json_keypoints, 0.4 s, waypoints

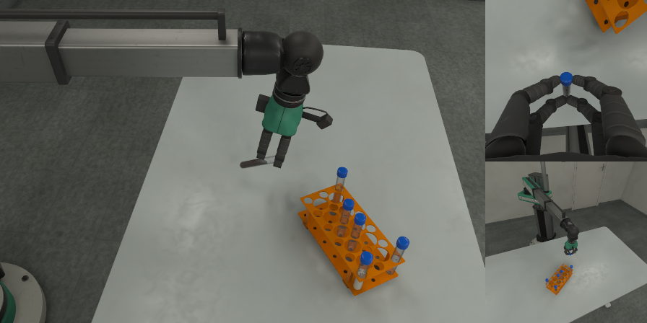R 650 777 94, -13 -9 -99, 60 -80 0, 15, tips 18 -15 146, 18 16 146, -18 7 145, -18 -6 145. Camera 1133 323 745, -55 43 -72, 61 79 0
{"arm": {"points": [665.1, 787.9, 212.5, 639.4, 790.8, 94.0, 660.5, 762.9, 93.9], "thumb": [18.5, -14.6, 146.4], "index": [18.4, 16.4, 146.2], "middle": [-18.4, 6.7, 144.6], "ring": [-18.4, -6.1, 144.7]}}

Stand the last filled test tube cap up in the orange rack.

{"arm": {"points": [664.7, 785.9, 211.9, 646.2, 784.8, 92.9, 658.7, 768.4, 92.9], "thumb": [18.5, -8.6, 144.4], "index": [18.4, 7.0, 143.0], "middle": [-18.4, 3.3, 143.3], "ring": [-18.4, -2.8, 143.3]}}
